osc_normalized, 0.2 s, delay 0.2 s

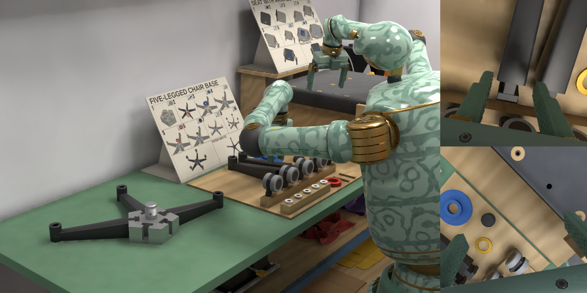R 477 -330 273, 18 -14 -97, -64 -77 0, 110. L 508 -33 90, 0 0 -100, -13 -99 0, 47. Base. Camera -338 1619 758, 51 -80 -32, -84 -54 0

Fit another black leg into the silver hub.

[0.000, 0.000, 0.000, 0.000, 0.000, 0.000, -1.00, 0.002, 0.000, -0.099, 0.000, 0.000, 0.000, 0.15, 0.000, 0.000, 0.000]
